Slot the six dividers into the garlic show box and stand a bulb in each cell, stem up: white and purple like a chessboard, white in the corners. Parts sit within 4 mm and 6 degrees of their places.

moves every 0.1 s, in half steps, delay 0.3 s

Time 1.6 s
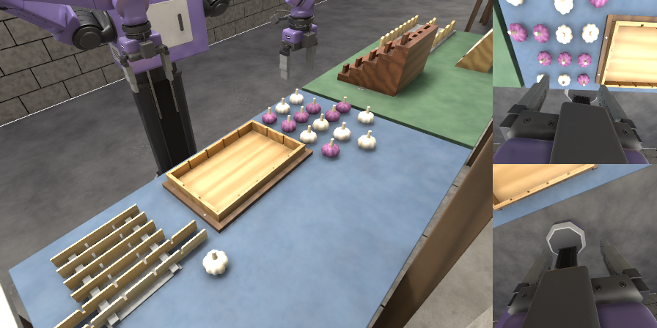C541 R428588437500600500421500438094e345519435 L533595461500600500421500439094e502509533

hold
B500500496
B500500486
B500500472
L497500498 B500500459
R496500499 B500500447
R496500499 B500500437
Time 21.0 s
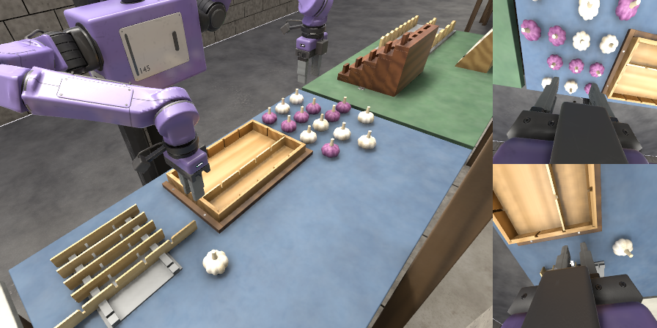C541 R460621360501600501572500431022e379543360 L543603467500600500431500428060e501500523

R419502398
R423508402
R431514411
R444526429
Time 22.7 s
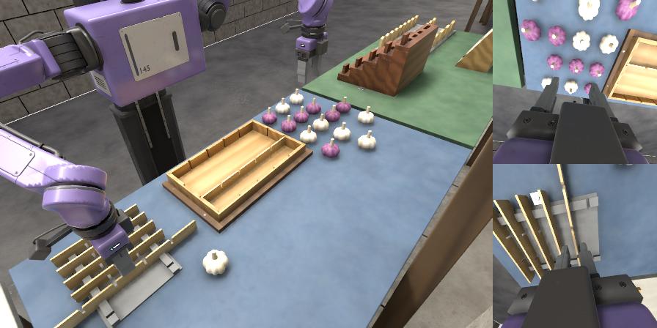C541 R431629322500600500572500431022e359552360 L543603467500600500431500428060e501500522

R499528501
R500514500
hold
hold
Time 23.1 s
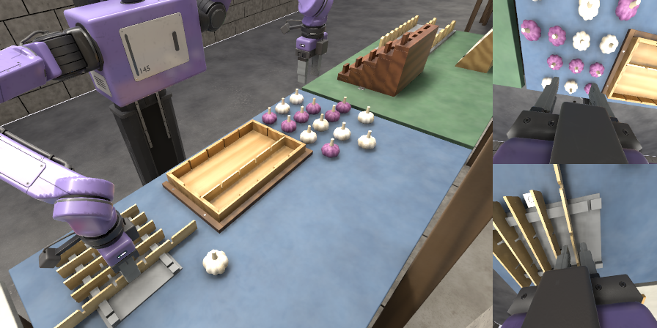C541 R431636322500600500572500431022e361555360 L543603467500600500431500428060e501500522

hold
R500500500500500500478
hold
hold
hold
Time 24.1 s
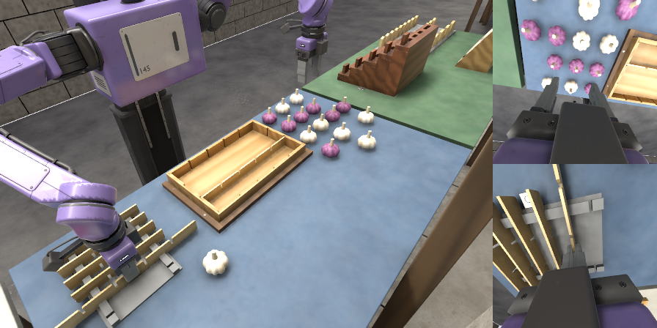C541 R431638322500600500572500431003e361555359 L543603467500600500431500428060e501500522

R511410523
R529416553
R546442586e503478503
R558470610
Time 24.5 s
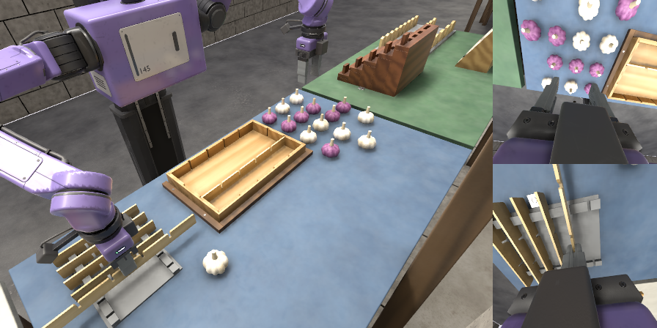C541 R431630323500600500572500431003e360553360 L543603467500600500431500428060e501500522

R562488617
R564496619
R564500622500500500500e552478497
R564500622e561480497
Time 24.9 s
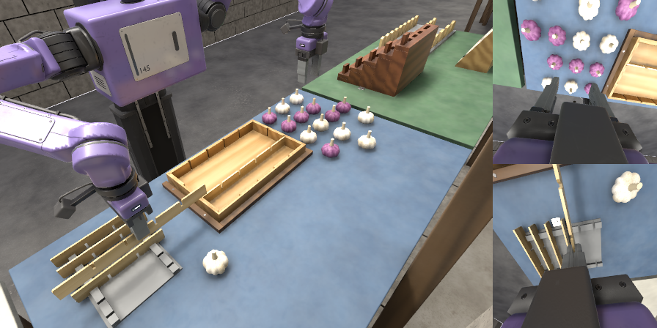C541 R439620338500600499572500431003e360549361 L543603467500600500431500428060e501500522

R564500622499500501500e572476500
R562500620e582472505
R562500620e586472509
R562500620500500500500e592474515
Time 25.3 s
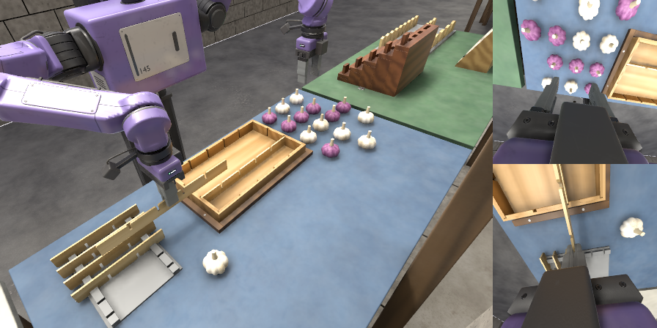C541 R451620359499600499572500431003e368545360 L543603467500600500431500428060e501501522

R564500622e599476522
R564500622499500501500e603478529
R564500619e604482536
R560502614e601486542
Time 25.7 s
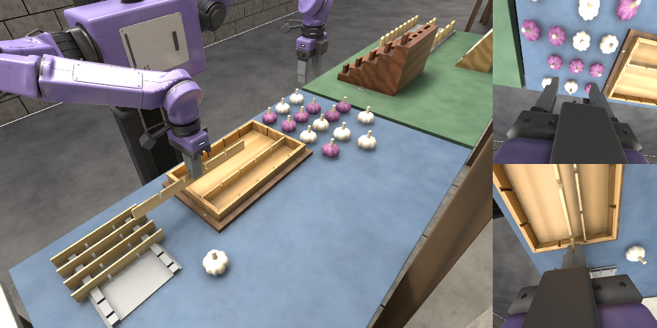C541 R462620380498600498572500431003e383539361 L543603467500600500431500428060e501500522

R557506609500498500500e595492545
R547514590e581500541
R538522569e564508533
R522526540e541514519
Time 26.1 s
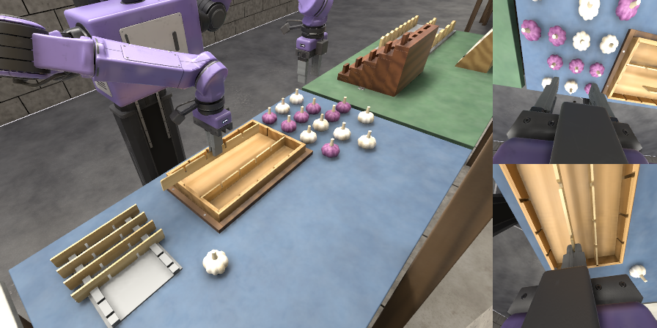C541 R473621401497600497572500431003e402536368 L543603467500600500431500428060e501500522

R509524519
R501516504500500500500
R500508500
hold
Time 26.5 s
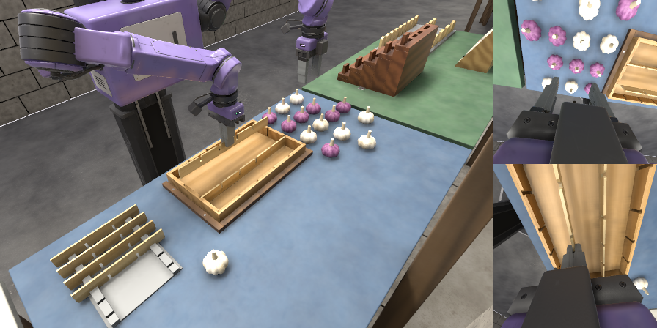C541 R479624413497600497573500431003e414536374 L543603468500600500431500428060e501500522

hold
hold
hold
hold
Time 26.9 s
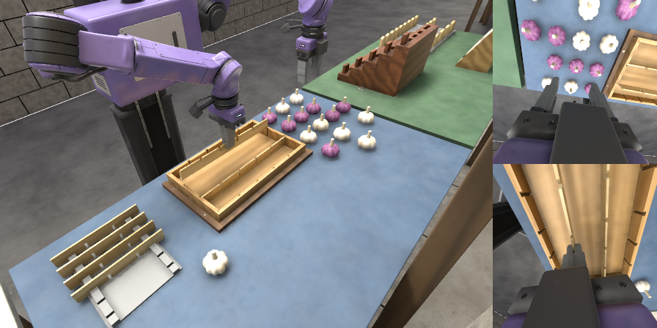C541 R479626413497600497573500431003e415537374 L543603467500600500431500428060e501500522

R500502500
R503506503
R503510503
R504512502
R503512500501502499500
R501512501
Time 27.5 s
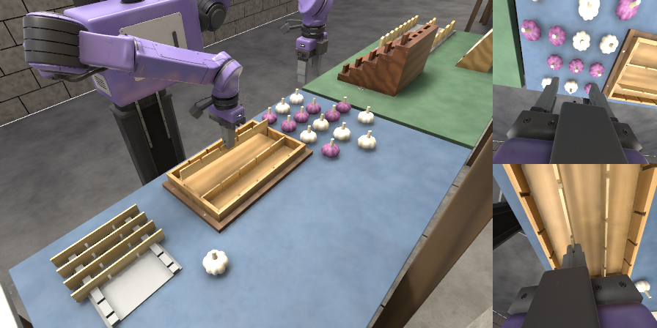C541 R479626413497600497573500431003e416538374 L543603467500600500431500428060e501500522

R501510504
R501512504500500500500
R503512503
R501512501
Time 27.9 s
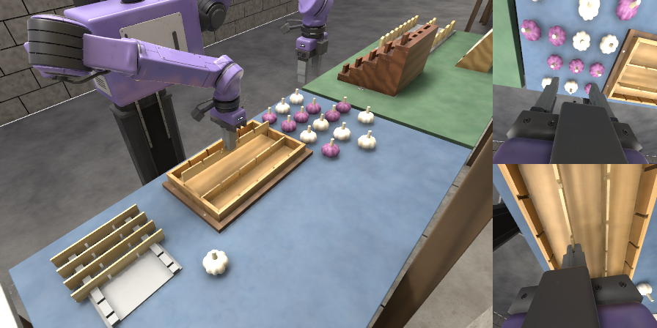C541 R480628413497600497572500431003e416539374 L543603467500600500431500428060e501500522

R501512501
R501512501501500499500
R500514500
R499514501501500499500
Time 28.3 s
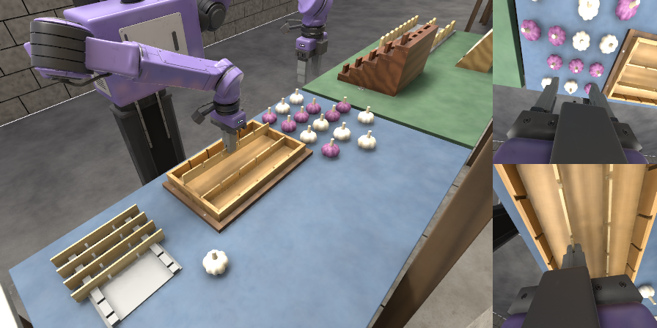C541 R480631413498600498572500431003e417540375 L543603467500600500431500428060e501500522

R499514501501500499500
R500512500
R500512500501500499500
R500512500e502516496
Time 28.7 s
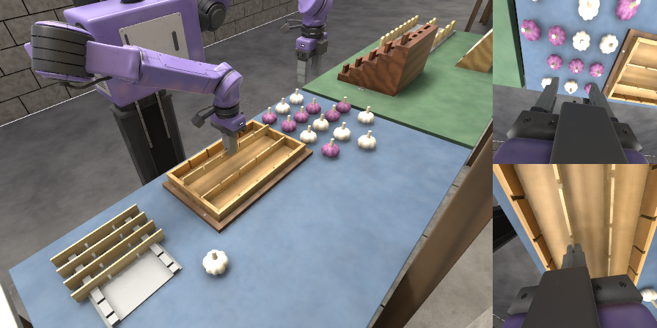C541 R480633413498600498572500431003e417541374 L543603467500600500431500428060e501500522

R500512500501500499500e496512493
R500512500e499512496
R500512500
R500510500
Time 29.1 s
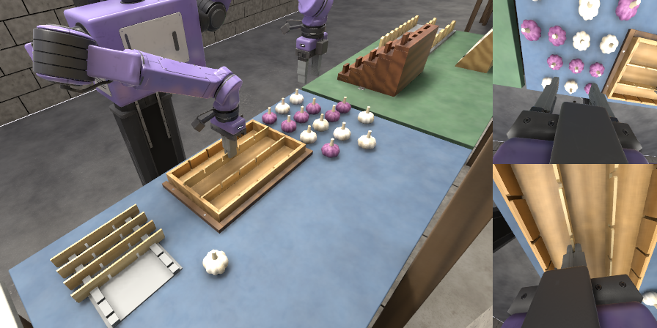C541 R480635413499600499572500431003e417543373 L543603467500600500431500428060e501500522

R500508500
hold
R500502500500500500500
hold
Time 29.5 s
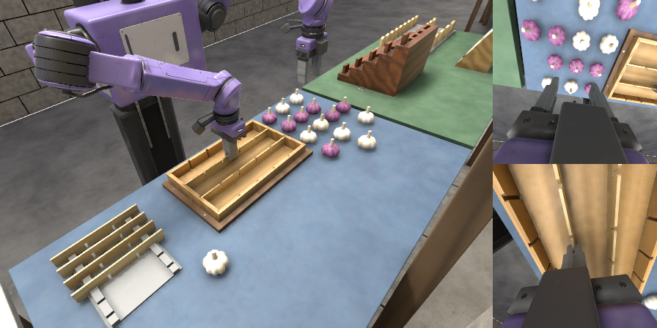C541 R480637413500600500572500431003e417544373 L543603467500600500431500428060e501501523

hold
R500502500500500500519
hold
hold
hold
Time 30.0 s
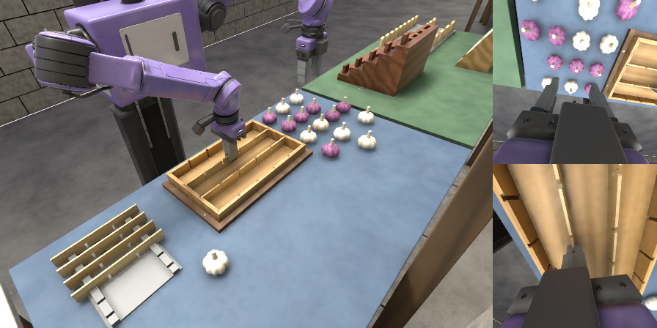C541 R480638413500600500572500431003e417545373 L543603467500600500431500428060e501501523

hold
R500498500
R500490500
R500476500
R496452496
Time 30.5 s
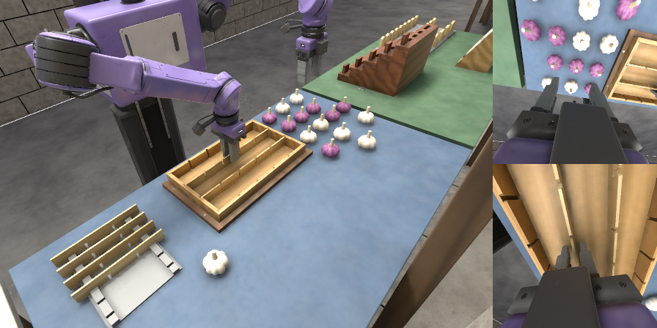C541 R480638413500600500572500431022e417545373 L543603467500600500431500428060e501501523

R489424486e466460491
R475418463e444460479
R453434434e420472466
R438460410e402486458
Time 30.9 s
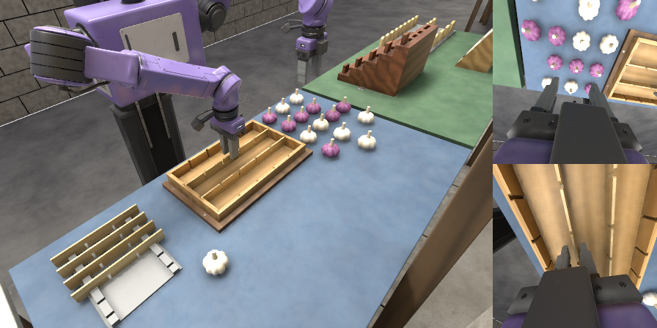C541 R480633413500600500572500431022e416542373 L543603467500600500431500428060e501501523

R429482397e393500458
R427494392e392510462
R426500391e392518468
R425502392e393522475
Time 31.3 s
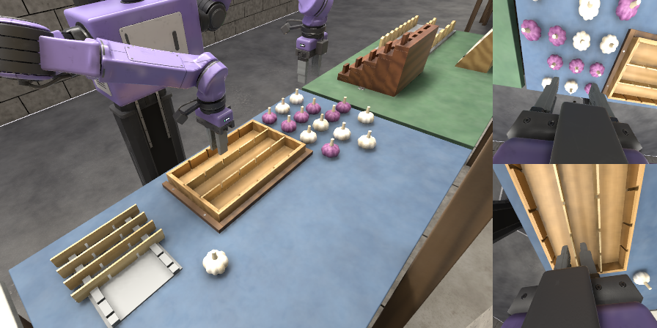C541 R472621401500600500572500431022e403537368 L543603468500600500431500428060e501500522

R426502391e396524484
R426502391e400526491
R425502389e402528496
R425502389e409530501
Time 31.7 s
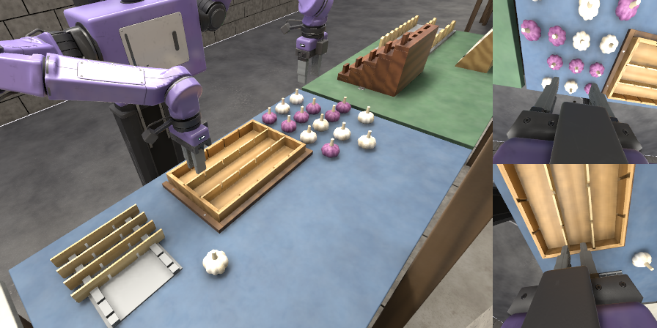C541 R459621382500600501572500431022e384539362 L543603467500600500431500428060e501500522

R425500389
R426502391
R426502391
R426502391
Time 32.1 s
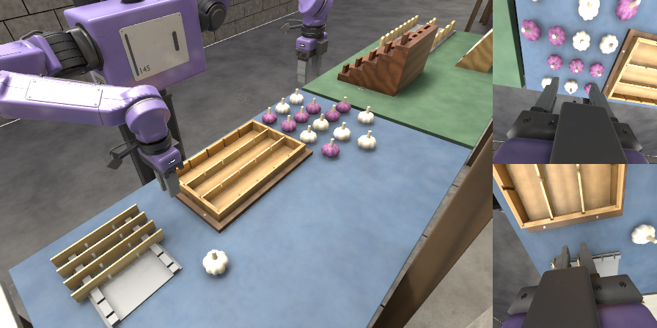C541 R446621363500600501572500431022e366544360 L543603467500600500431500428060e501500523

R426502391
R429504394
R432510399e467524509
R440518414
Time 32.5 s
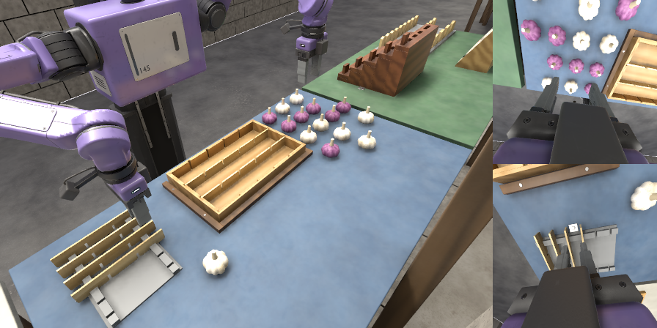C541 R433621344500600501572500431022e354549362 L543603467500600500431500428060e501500522

R453530434
R470534457
R485532478
R496522493
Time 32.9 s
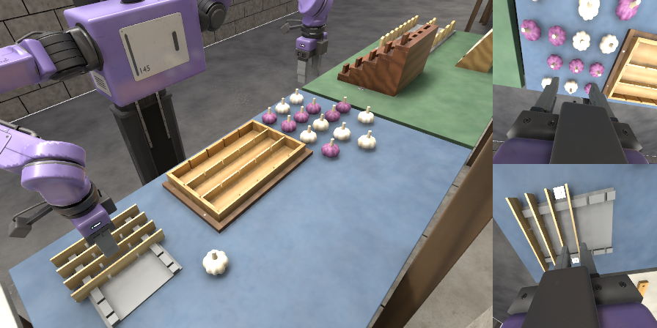C541 R421623327500600501572500431022e348553364 L543603467500600500431500428060e501500522

hold
hold
R500500500
hold
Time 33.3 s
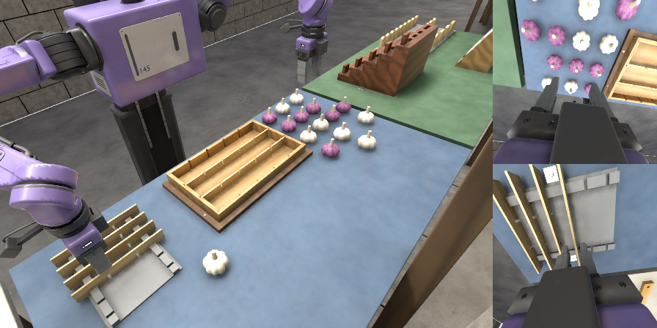C541 R419628323500600500572500431022e348554364 L543603467500600500431500428060e501500522

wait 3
R506504506
R514510514
R523520525
R530528532
R525534526
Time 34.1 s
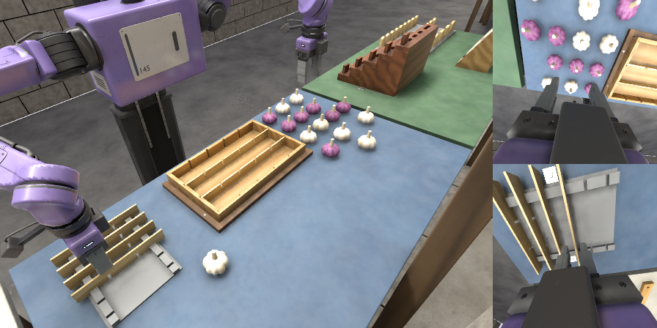C541 R419629324500600500572500431022e348554364 L543603467500600500431500428060e501500522

R517536517
R507530507
R501522504
R500512500
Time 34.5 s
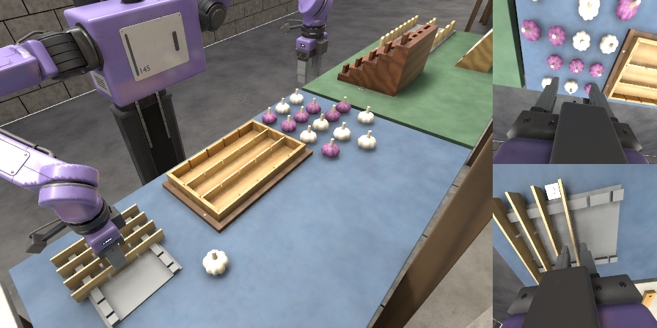C541 R424634328500600500572500431022e351554363 L543603467500600500431500428060e501500522

hold
hold
hold
R500500500500500500478
